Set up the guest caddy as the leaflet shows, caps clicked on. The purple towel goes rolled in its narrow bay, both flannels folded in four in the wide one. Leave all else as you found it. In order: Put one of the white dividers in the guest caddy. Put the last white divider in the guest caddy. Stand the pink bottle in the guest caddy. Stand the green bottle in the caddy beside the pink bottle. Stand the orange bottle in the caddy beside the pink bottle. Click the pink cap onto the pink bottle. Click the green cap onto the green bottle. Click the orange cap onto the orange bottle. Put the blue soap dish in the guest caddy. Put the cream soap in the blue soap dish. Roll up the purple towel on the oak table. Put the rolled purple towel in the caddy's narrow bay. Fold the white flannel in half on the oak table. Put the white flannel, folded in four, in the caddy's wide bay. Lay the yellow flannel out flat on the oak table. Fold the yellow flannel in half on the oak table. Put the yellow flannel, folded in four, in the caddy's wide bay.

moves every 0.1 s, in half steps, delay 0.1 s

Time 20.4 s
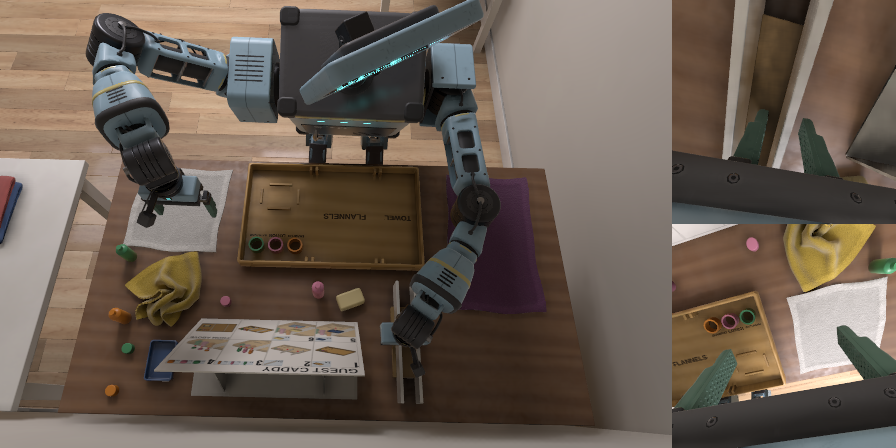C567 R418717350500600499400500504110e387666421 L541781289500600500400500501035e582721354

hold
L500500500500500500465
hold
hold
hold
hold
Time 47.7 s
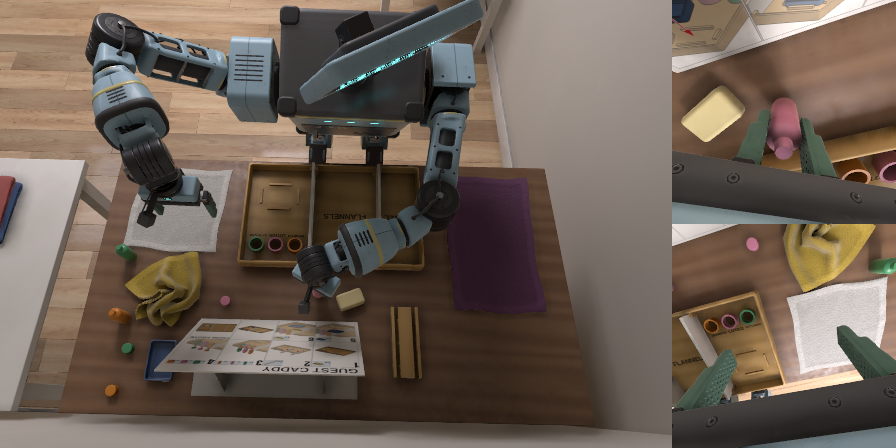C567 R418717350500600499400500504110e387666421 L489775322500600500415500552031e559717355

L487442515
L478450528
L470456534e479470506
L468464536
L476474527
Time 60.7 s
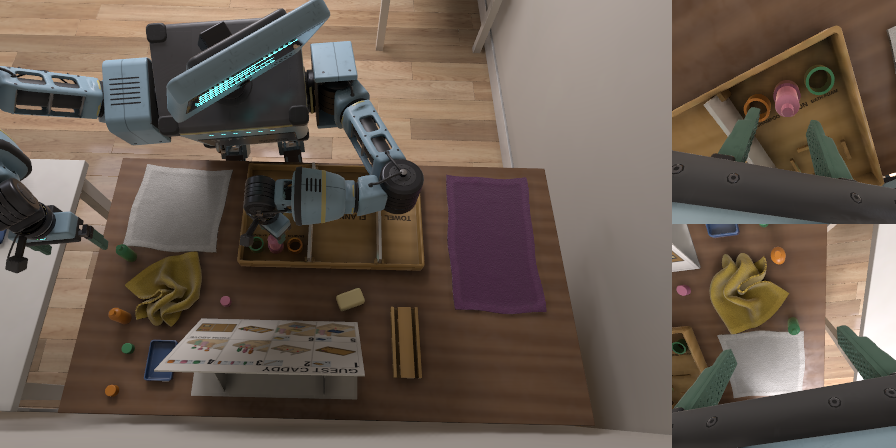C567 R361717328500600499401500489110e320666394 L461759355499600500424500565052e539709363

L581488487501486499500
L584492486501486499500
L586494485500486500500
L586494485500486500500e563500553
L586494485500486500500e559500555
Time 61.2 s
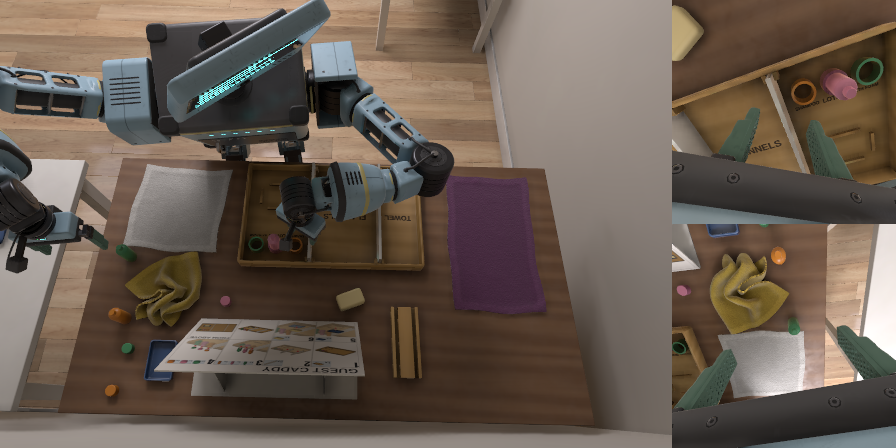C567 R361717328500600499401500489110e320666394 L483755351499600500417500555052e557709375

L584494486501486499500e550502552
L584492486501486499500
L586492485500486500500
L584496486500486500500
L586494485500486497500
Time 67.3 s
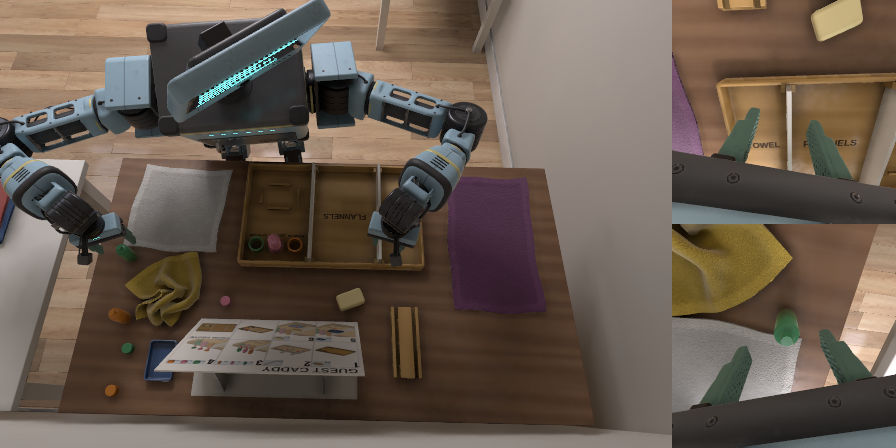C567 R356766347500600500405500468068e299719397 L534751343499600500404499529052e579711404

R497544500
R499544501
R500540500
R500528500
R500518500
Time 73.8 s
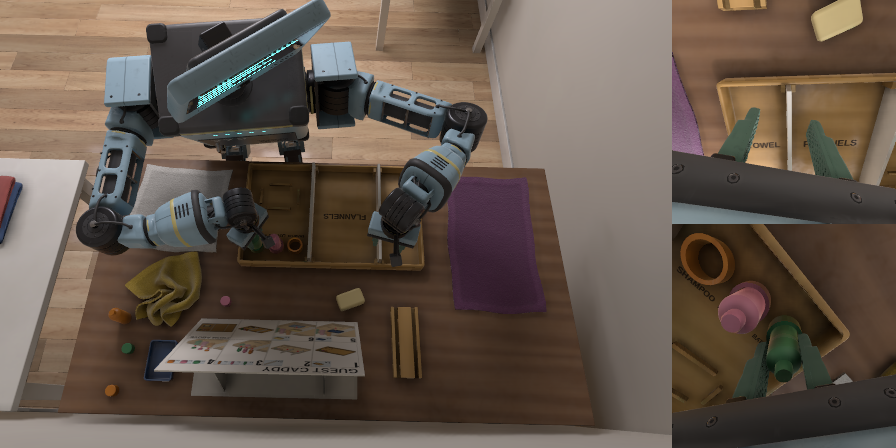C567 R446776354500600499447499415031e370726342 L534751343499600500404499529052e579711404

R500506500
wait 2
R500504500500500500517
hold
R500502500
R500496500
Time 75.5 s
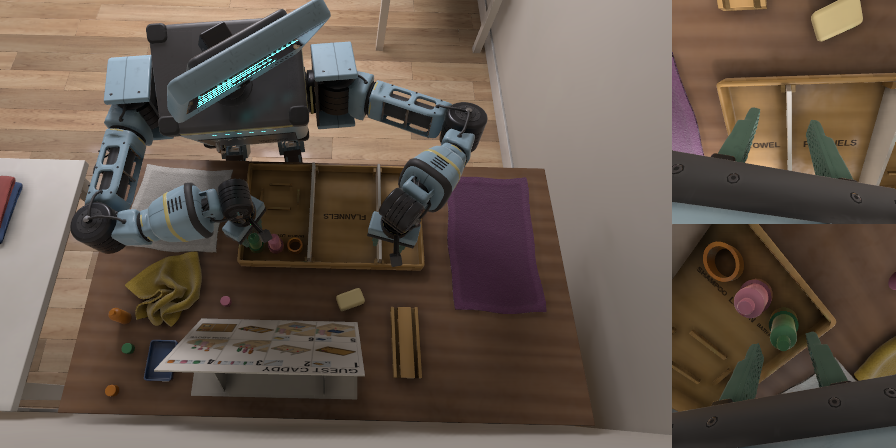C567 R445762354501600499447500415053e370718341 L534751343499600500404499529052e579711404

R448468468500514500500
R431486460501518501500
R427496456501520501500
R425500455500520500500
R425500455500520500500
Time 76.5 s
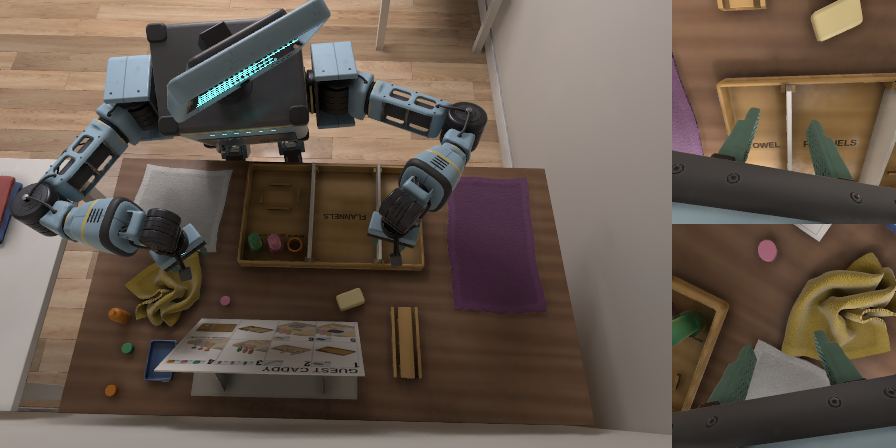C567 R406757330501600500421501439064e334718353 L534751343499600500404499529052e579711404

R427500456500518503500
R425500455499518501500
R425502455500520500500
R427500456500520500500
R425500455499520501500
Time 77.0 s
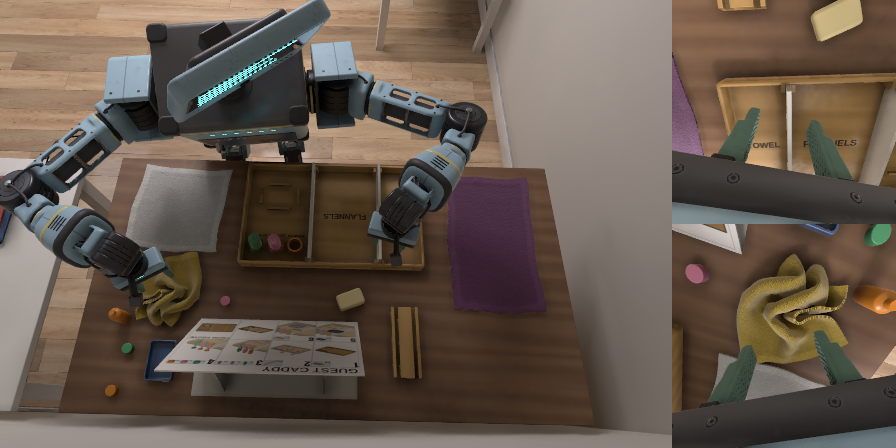C567 R387757319500600500411501454064e325718360 L534751343499600500404499529052e579711404

R426500453499520501500
R426500453500520500500
R427500456500520500500e484492515
R429504459499518501500
R446516468499514501500
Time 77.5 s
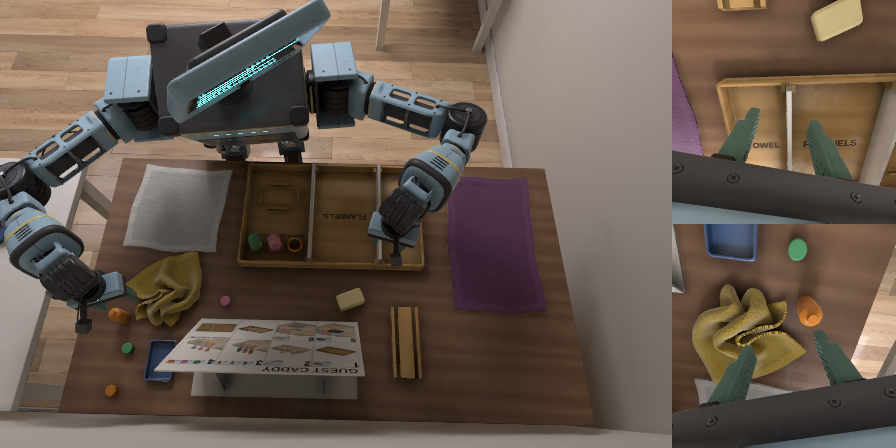C567 R365758306500600500404500473064e319717365 L534751343499600500404499529052e579711404

R468530479500510500500
R485530490
R497520497
hold
hold
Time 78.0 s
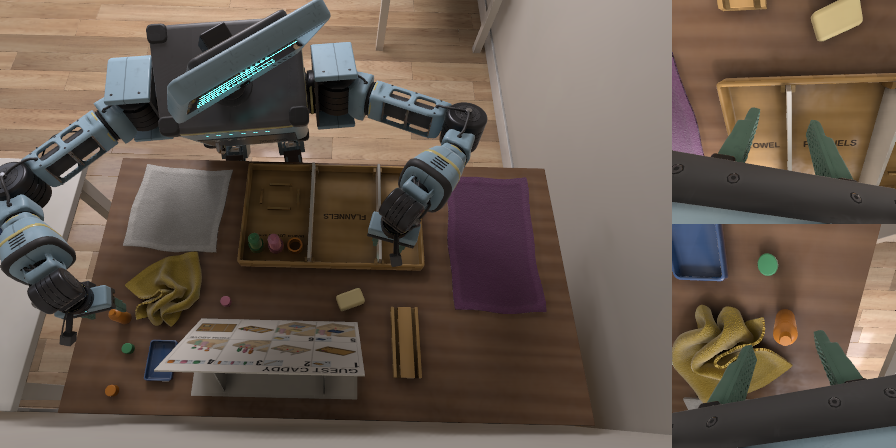C567 R360763303500600501403500477064e318719366 L534751343499600500404499529052e579711404

R500500500
hold
R500502500500500500486
R499506501
R499512501
R499522501
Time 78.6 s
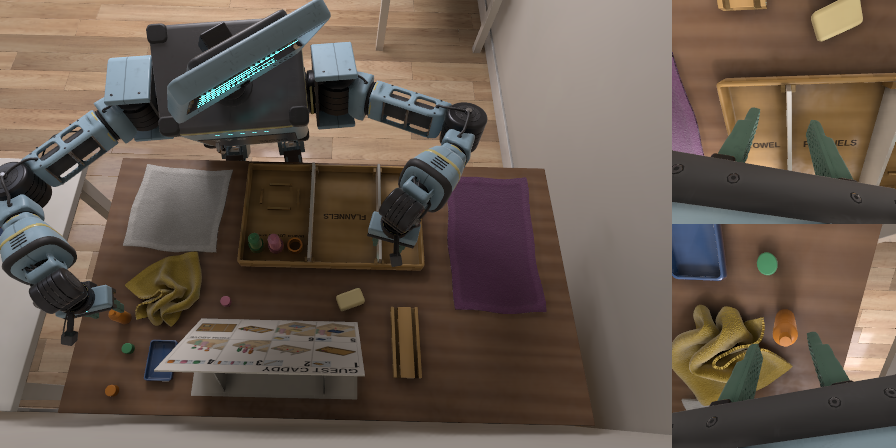C567 R360764303500600500403500477050e318720366 L534751343499600500404499529052e579711404

R499532501
R497538503
R499538501
R500536500
R500534500
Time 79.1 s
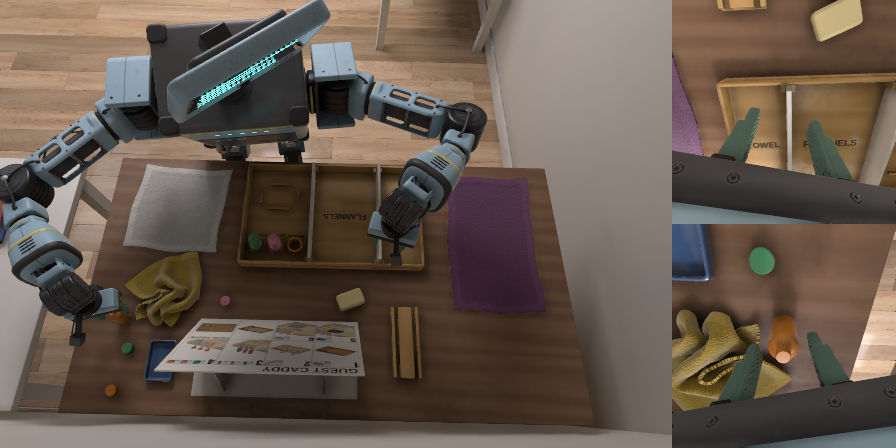C567 R360774304500600500403500477050e317723367 L534751343499600500404499529052e579711404

R500526500
R500516500
hold
hold
hold
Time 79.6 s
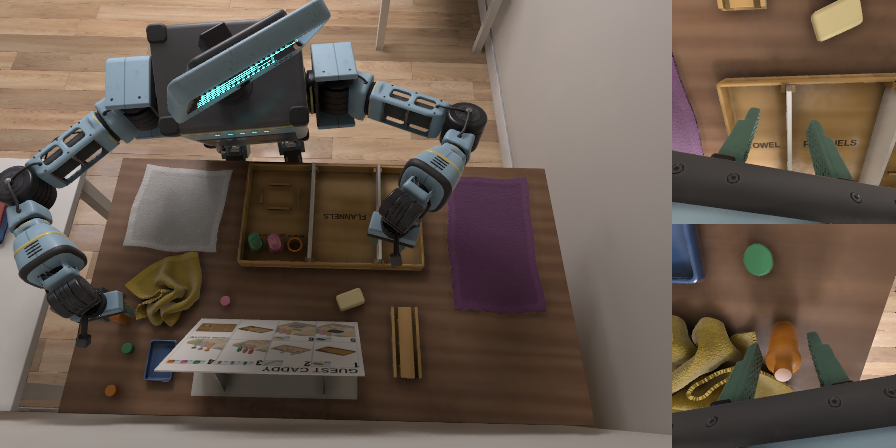C567 R360779303500600500403500477050e317725367 L534751343499600500404499529052e579711404

R500500500500500500460
R500500500500500500460
R500500500500500500460
R500500500500500500467
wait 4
R500490500
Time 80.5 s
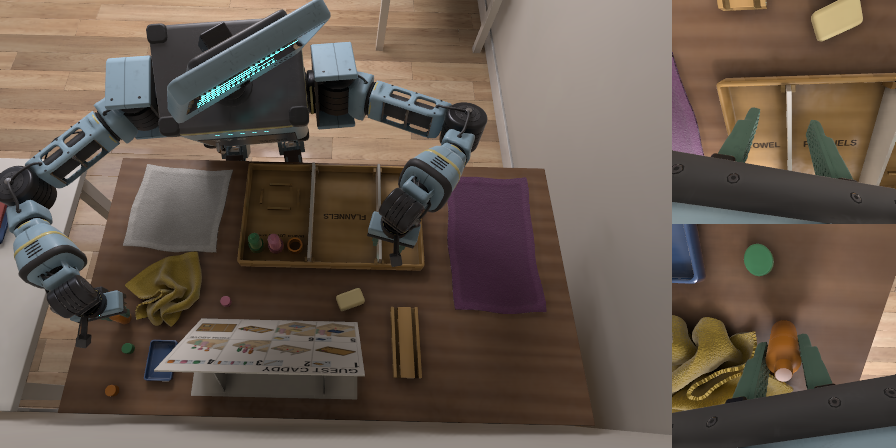C567 R360779303500600500403500477031e317725367 L534751343499600500404499529052e579711404

R500476500
R500454500e500476497
R503438500
R514432505500496500500
R531438514500494500500
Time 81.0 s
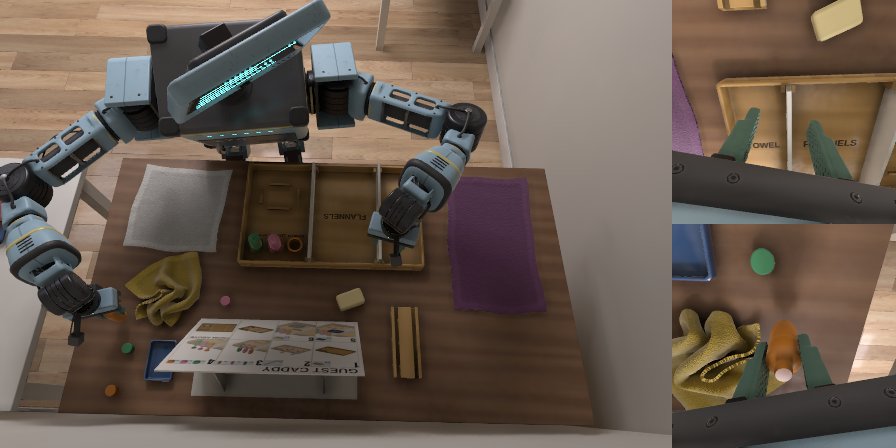C567 R360769303500600500403500477031e317721367 L534751343499600500404499529052e579712404

R553456525500490500500
R571474531500486500500
R579484535501484501500
R580486536501482501500e527490476
R580486536500482500500
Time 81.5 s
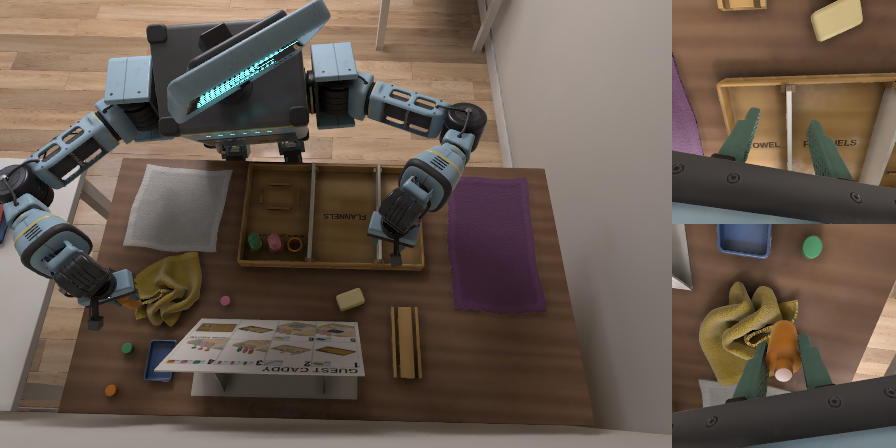C567 R378758311499600500406500465031e323718361 L534751343500600500404499529052e579711404

R580486536501484499500
R580488536501484499500
R580486536500484500500
R580488536500484500500
R580488536501484499500e551488470
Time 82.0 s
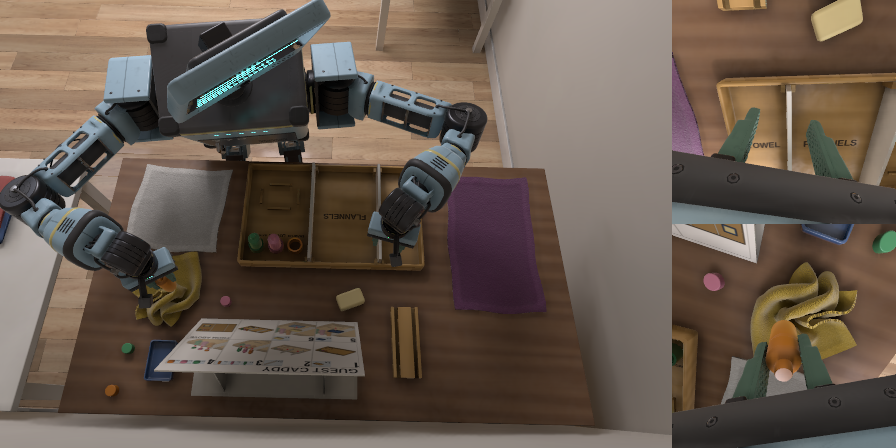C567 R398755320500600500413500452031e331717355 L534751343500600500404500529052e579711404

R580488536501484499500e552488471
R581490535500482500500e558488471
R581494535500482500500
R581492535500482500500
R581492535500482500500
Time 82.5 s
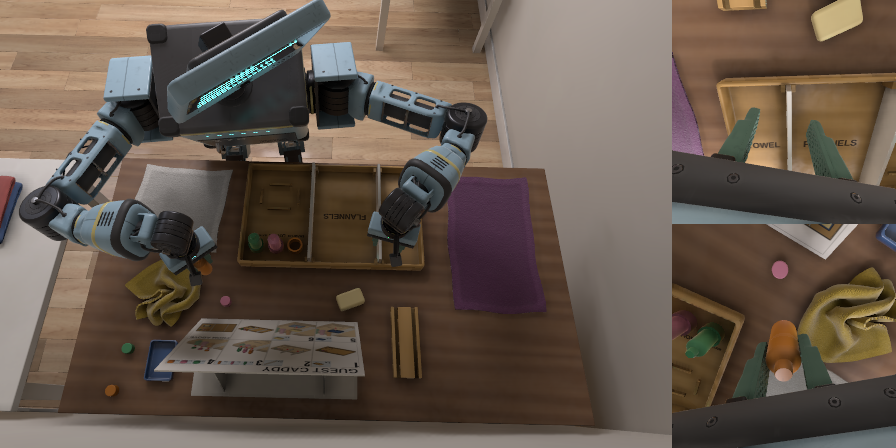C567 R420752331500600500422500438031e347714347 L534751343500600500404500529052e579711404

R580494533499482499500
R581496535499480499500
R581498535500480500500
R581498535500480500500e576488493
R581498535500480497500
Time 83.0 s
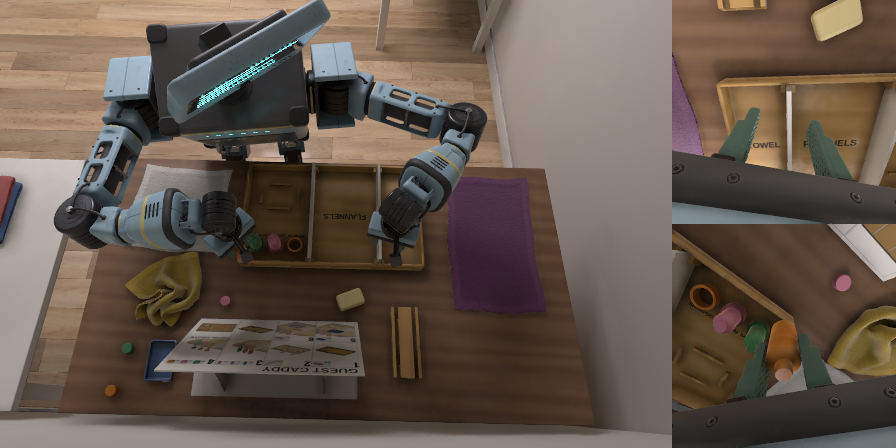C567 R446751341499600500436500423031e373711341 L534751343500600500404500529052e579711404

R581498535500480497500
R581500535500482500500
R583500533500482500500
R577506531499482499500
R552524522499486499500
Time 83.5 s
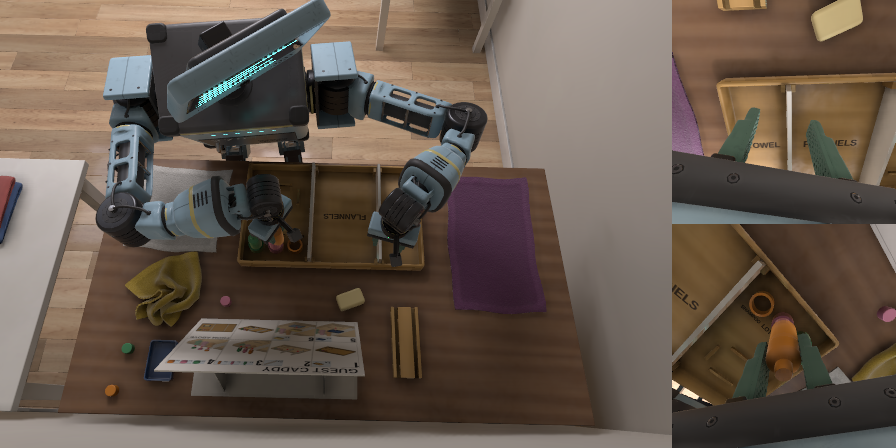C567 R469751351500600500451500413031e396711343 L534751343500600500404500529052e579711404

R523542510e519516503
R506550502e499522499
R499552501e494526498
R499550501
R500546500
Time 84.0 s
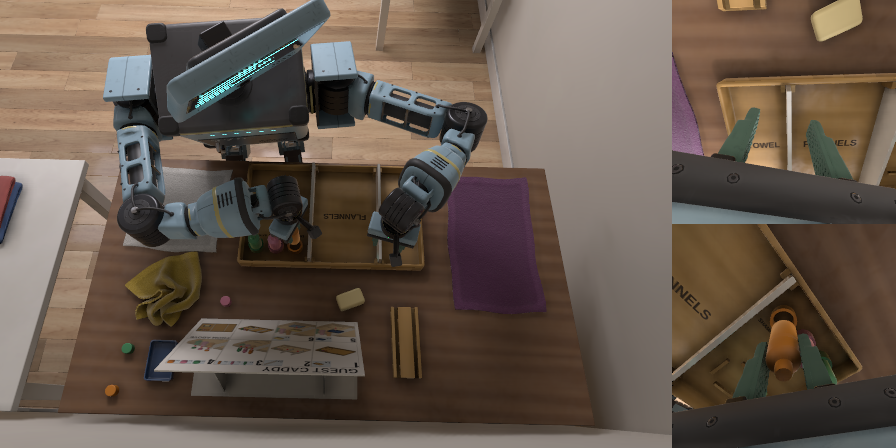C567 R474761353501600499455500411031e398715344 L534751343500600500404500529052e579711404

R500534500
R500522500
R500510500500498500500
hold
hold
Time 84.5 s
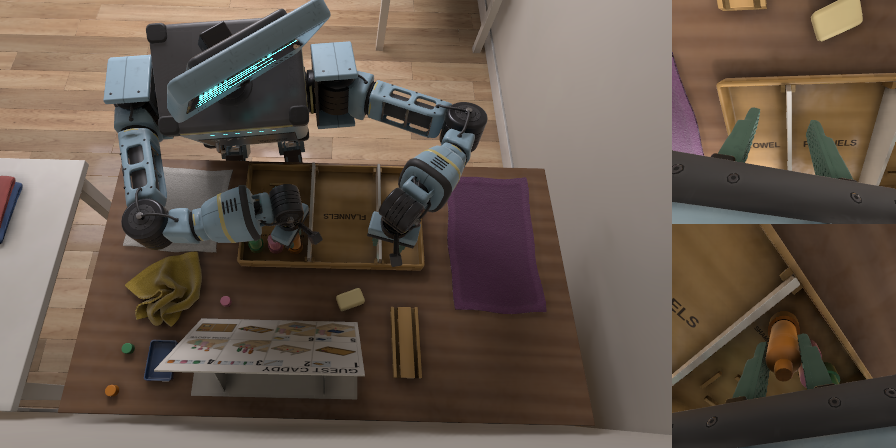C567 R474770353500600499456500410031e398720344 L534751343499600500404499529052e579711404

R499502501
R496502502
R497504500
R500506500
R500508500
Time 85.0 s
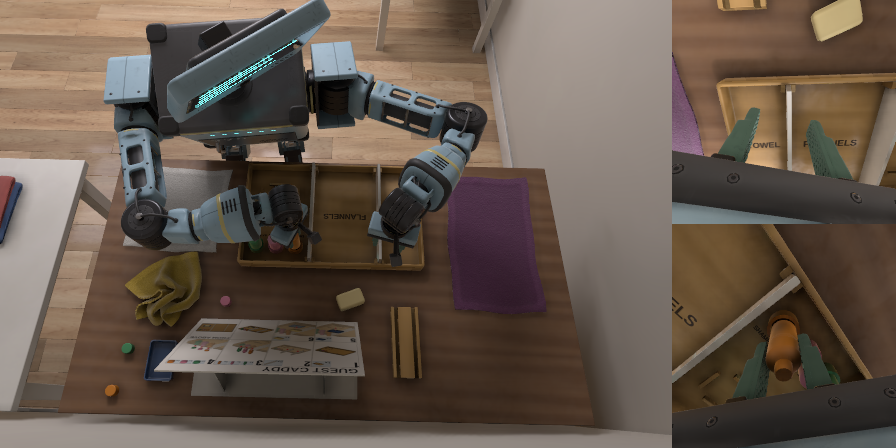C567 R473771354500600500455500410031e397721344 L534751343499600500404499529052e579711404

R500510500
R500510500
R500508500
hold
hold
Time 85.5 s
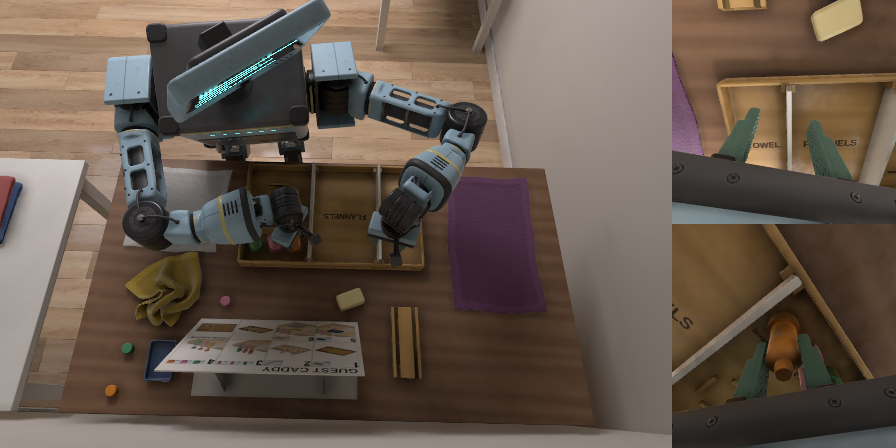C567 R473773354500600500456500410031e397722344 L534751343499600500404499529052e579711404

hold
R500502500
R500504500
R500508500
R500512500
R500514500
R500514500
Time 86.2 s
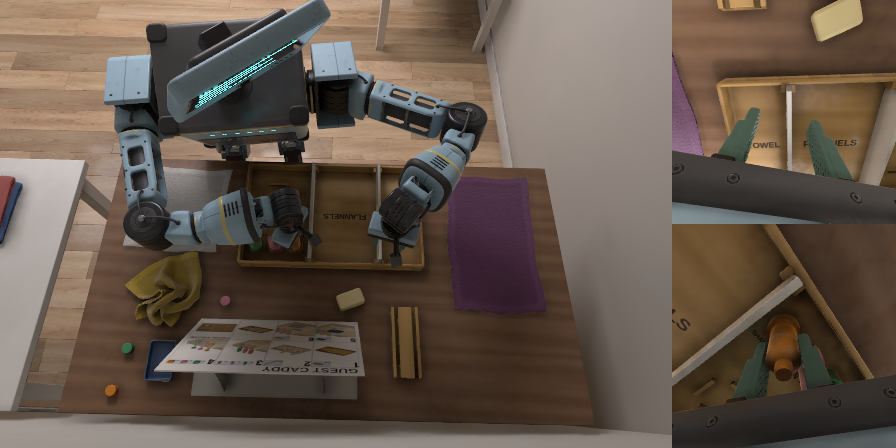C567 R473775354500600499456500410031e397723344 L534751343499600500404499529052e579711404

R500510500
R500506500
R500506500
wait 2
R500504500499500499515
hold
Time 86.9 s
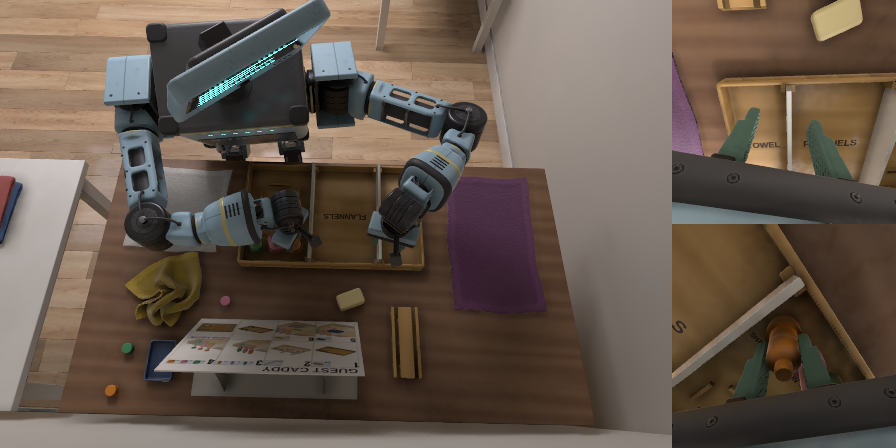C567 R473777354500600499456500410031e397724344 L534751343499600500404499529052e579711404

R500502500
hold
hold
R500498500
hold
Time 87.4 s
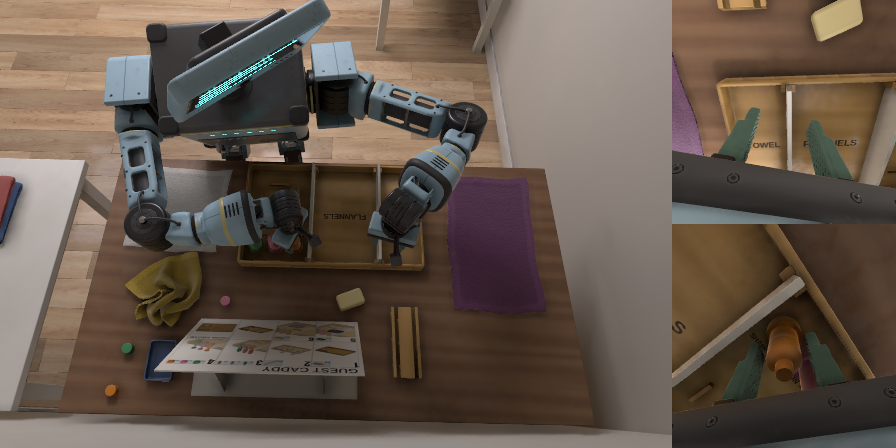C567 R473777354501600499455499410046e397724344 L534751343499600500404499529052e579711404

hold
R500490500
R500476500
R500458500
R500442500e499464499
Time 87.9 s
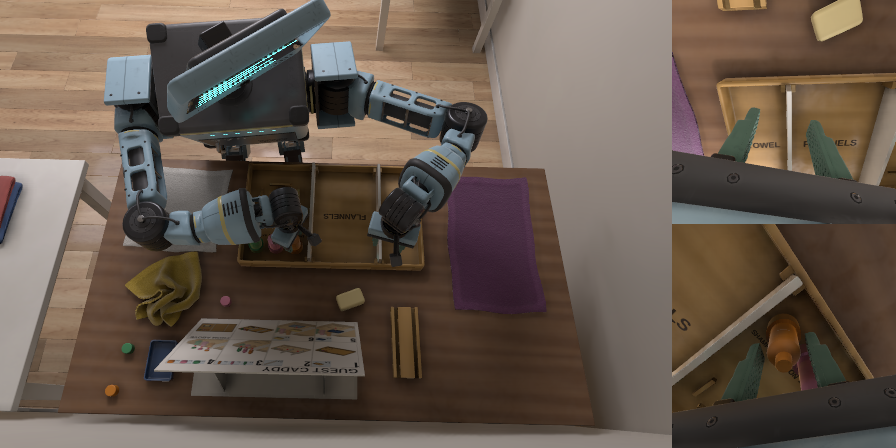C567 R473771354501600499455499410046e397722343 L534751343499600500404499529052e579711404

R497434497501502501500e496458499
R488438489501506501500
R463460470500512500500
R439484451500518500500
R427498444501522501500
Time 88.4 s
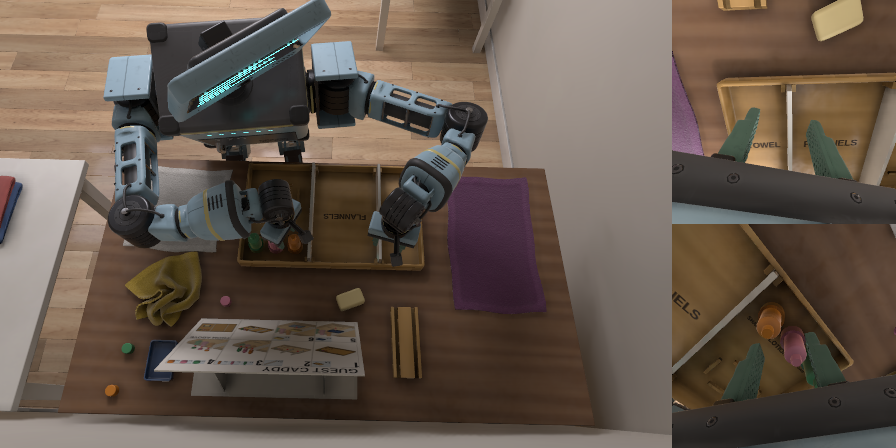C567 R465759347501600499448500415046e389715342 L534751343499600500404499529052e579711404

R427502444501522501500
R427504444500522500500
R428506442500524500500
R428510439501524501500e435502504
R428514439501522501500e438502507
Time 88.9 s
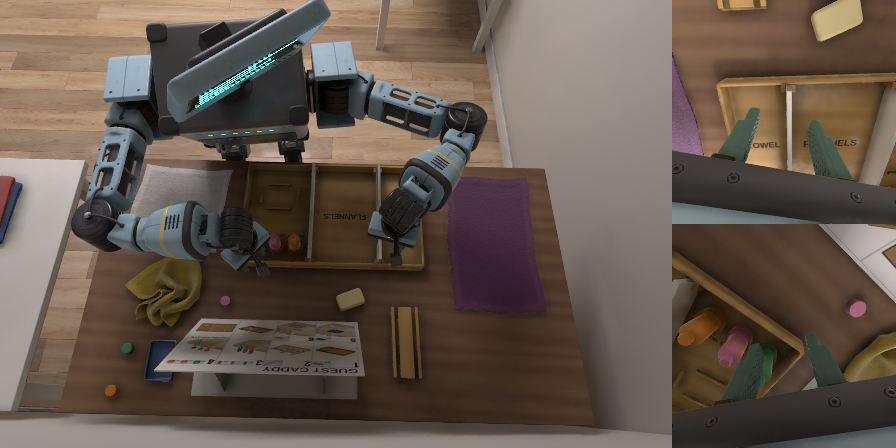C567 R447760333501600500432500427046e373716341 L534751343499600500404499529052e579711404

R433520440500522500500
R435528440500522500500
R444536445499520501500
R453544453499518501500
R473548473500510500500
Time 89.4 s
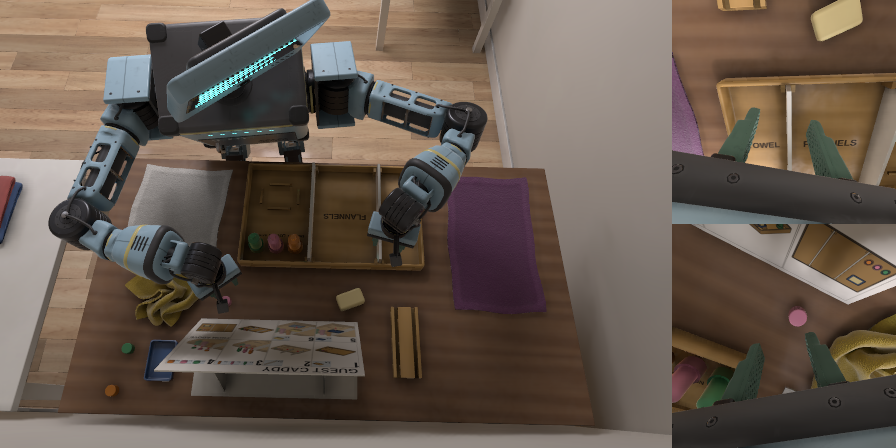C567 R430767317500600500418500442046e359720343 L534751343499600500404499529052e579711404

R490548491500504500500
R500536497
R501522499
R500510500
R499504501
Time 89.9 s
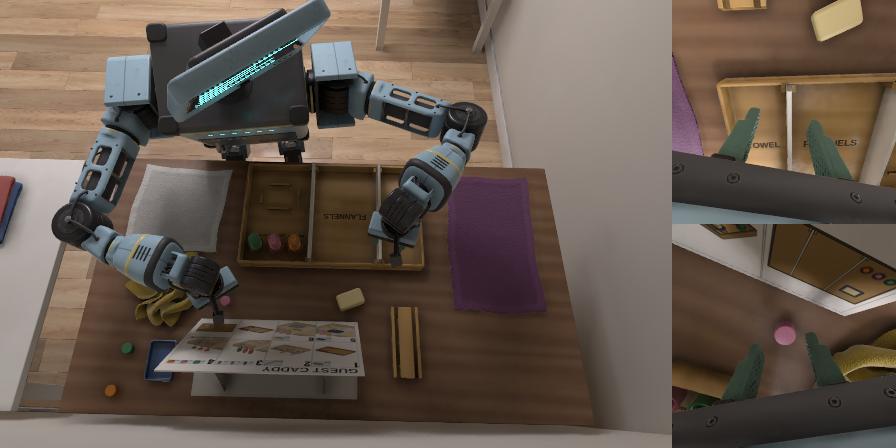C567 R427777314500600500417500445046e357725344 L534751343499600500404499529052e579711404

hold
hold
R500504500500500500496
R500512500
R499520499e496506502
R499528499e500506500
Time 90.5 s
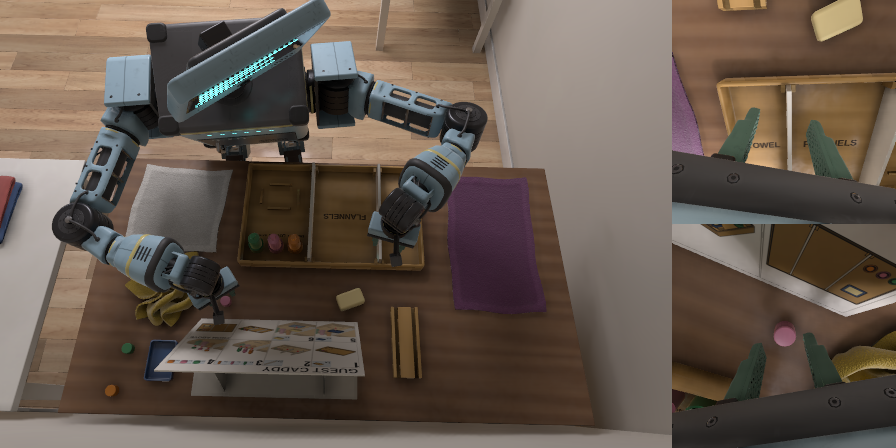C567 R427779314500600500417500445042e356726344 L534751343499600500404499529052e579711404

R499530499
R500530500
R500522500
R500514500
R500506500
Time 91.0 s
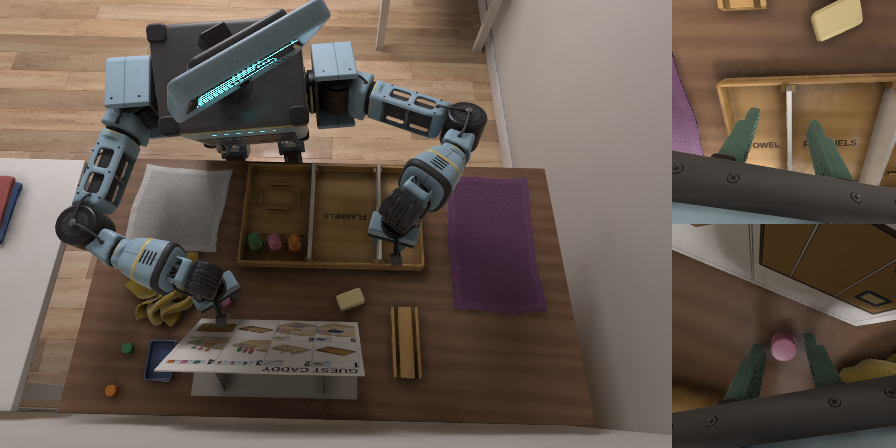C567 R427786314500600500416500445042e357729345 L534751343499600500404499529052e579711404

hold
hold
R500500500500500500460
R500500500500500500460
R500500500500500500460
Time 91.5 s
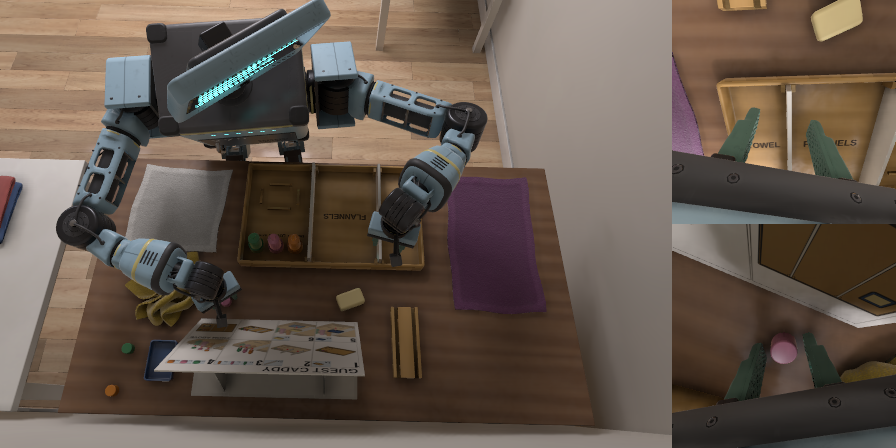C567 R427787314500600500416500445034e357729345 L534751343499600500404499529052e579711404

hold
hold
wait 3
R500490500
R501476501
R500456503
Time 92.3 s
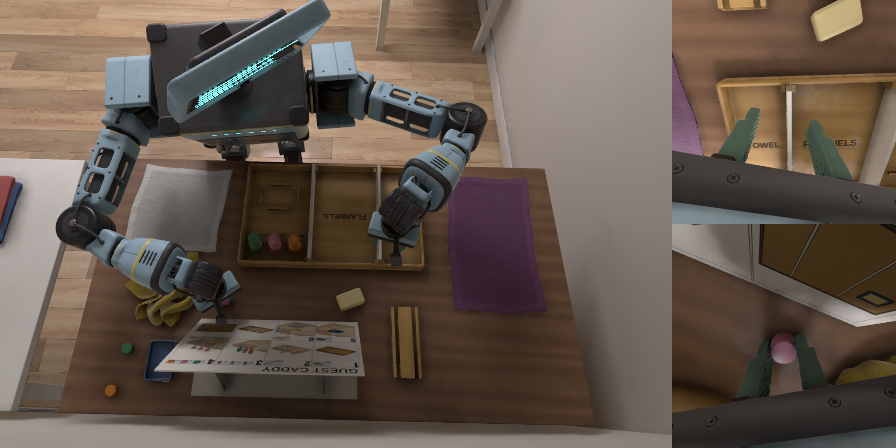C567 R427784314500600500417500445026e356728344 L534751343499600500404499529052e579711404

R500440506
R505432512500498500500
R515432522500494500500e507462495
R529440536500486500500
R541448550501480501500
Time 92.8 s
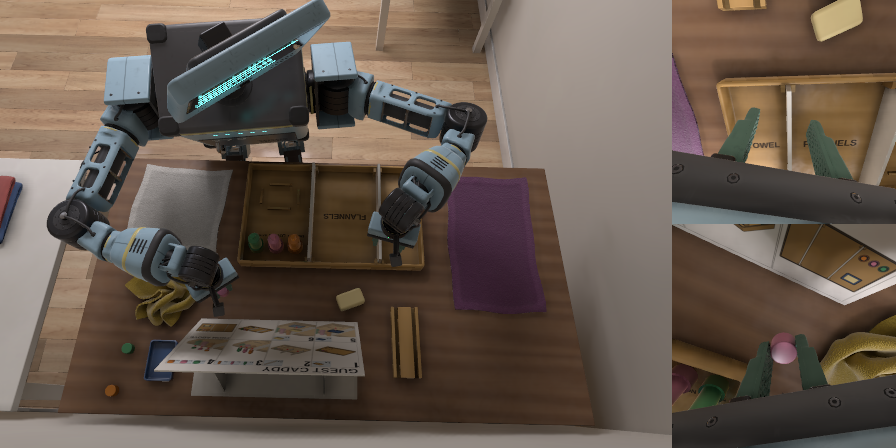C567 R429768318500600499418500442026e357721344 L534751343500600500404499529052e579711404

R547456555501480501500
R549460559500478500500
R552466562500478500500
R553470563500478500500
R555480565501480499500e549484496
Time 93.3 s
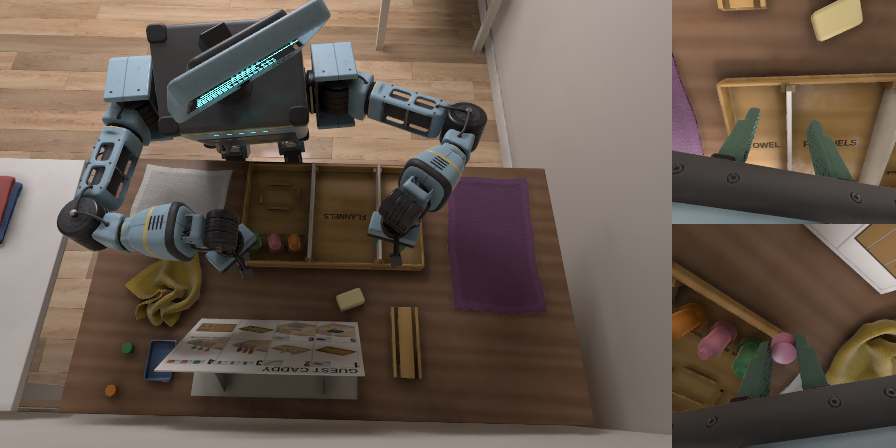C567 R443757334500600500432499427026e366715342 L534751343500600500404500529052e579711404

R556490566503480500500e551486497
R556496566500480500500
R555502562500482500500
R537516543500488500500
R518530522
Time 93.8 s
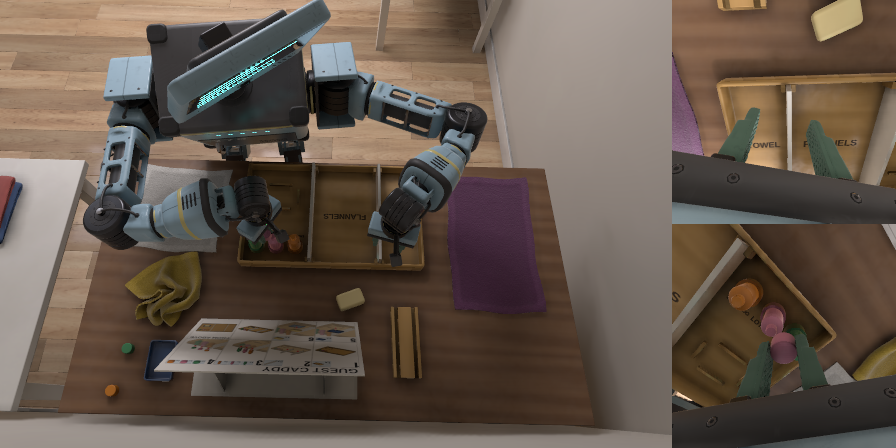C567 R458756352500600500447499415026e383713341 L534751343499600500404499529052e579711404

R506528508501498499500
R501516501
R500508500
hold
hold
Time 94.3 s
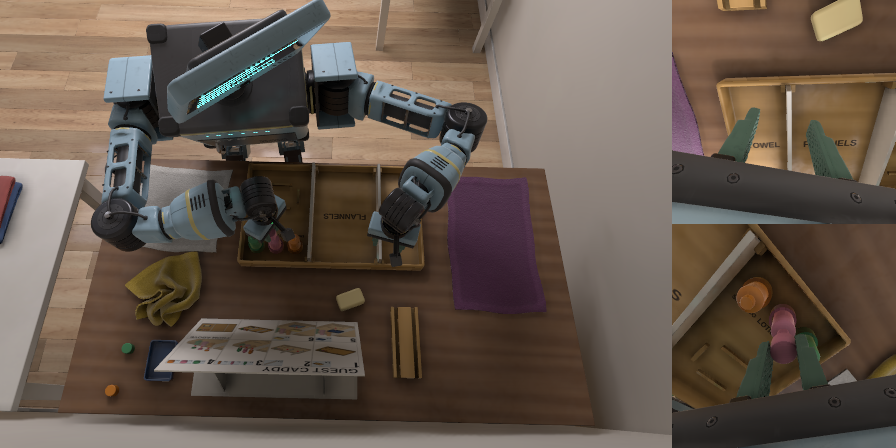C567 R459760354500600500448500415026e384716341 L534751343499600500404499529052e579711404

hold
R500502500
R500504500
R500506500
R500506500
R500508500
R500510500
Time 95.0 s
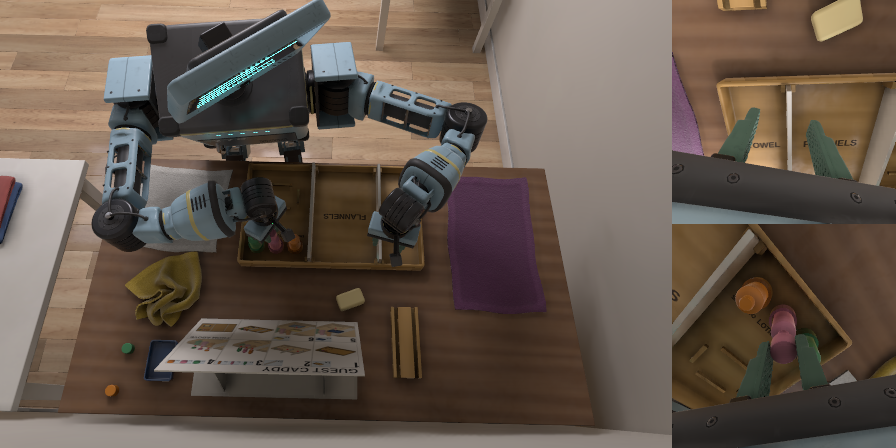C567 R459762354500600500448500415026e384717341 L534751343499600500404499529052e579711404

R500512500
R500512500
R500510500
R500506500
hold
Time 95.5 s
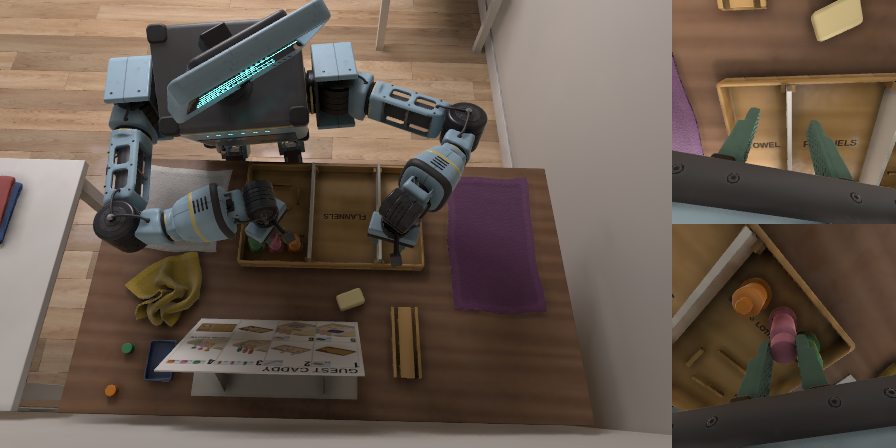C567 R459765353500600500448500415026e384718341 L534751343499600500404499529052e579711404

R500502500
hold
hold
hold
R500502500
R500506500
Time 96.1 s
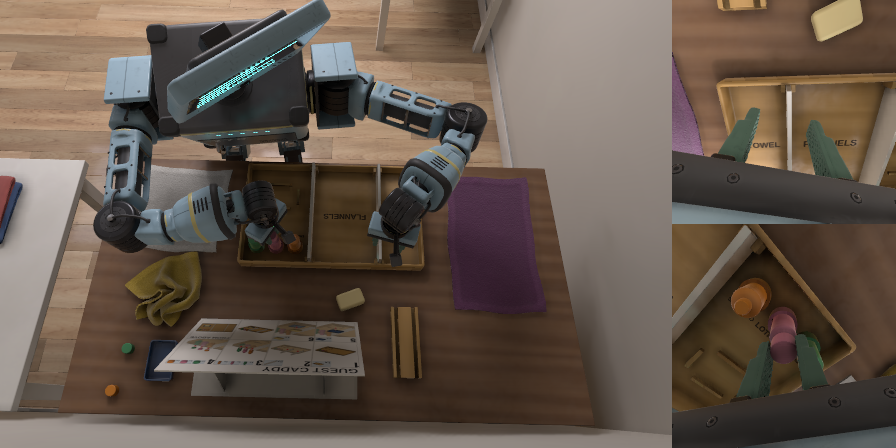C567 R459765353500600500448500415026e384719341 L534751343499600500404499529052e579711404

R500508500
R500508500
R500508500
R500508500
R500510500
hold
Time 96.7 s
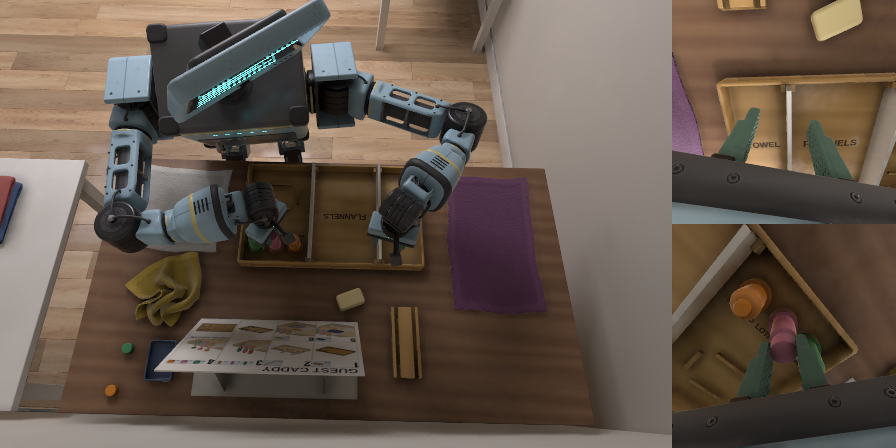C567 R459766354500600500448500415026e384719341 L534751343499600500404500529052e579711404

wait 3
R500510500
R500512500
hold
R499514499
hold
hold
R500512500
R500510500
R499506499
R499500499
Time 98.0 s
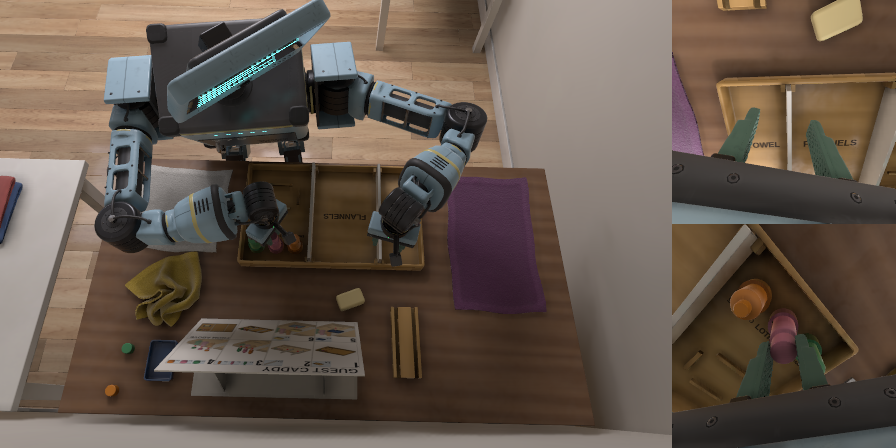C567 R460767354500600500448500415026e384720341 L534751343499600500404499529052e579711404

R500496500
R500492500
R500490500
hold
hold
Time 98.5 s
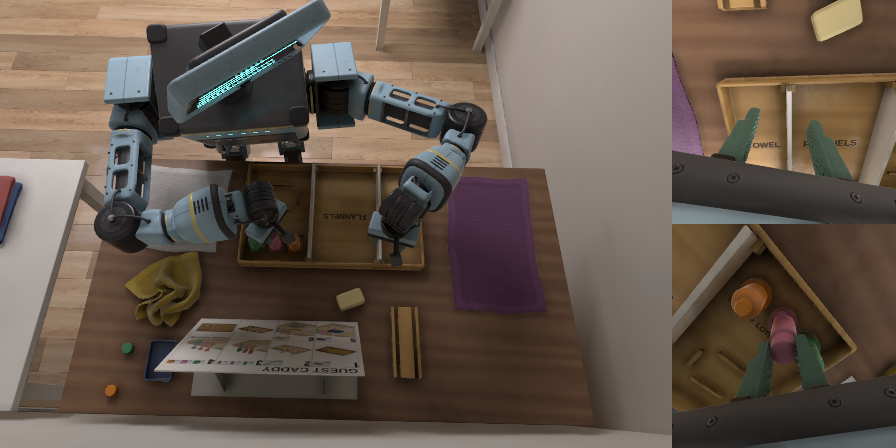C567 R459765353500600500448500415026e384719341 L534751343499600500404499529052e579711404

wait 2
R500502500
R500506500
R500508500
hold
R500502500
hold
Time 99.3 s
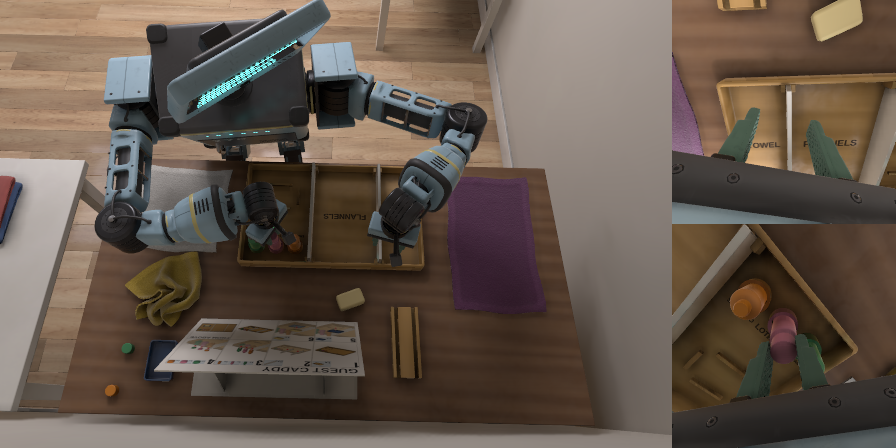C567 R459767353500600500448500415026e384720341 L534751343499600500404499529052e579711404

hold
hold
R500500500500500500516
hold
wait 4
R500492500
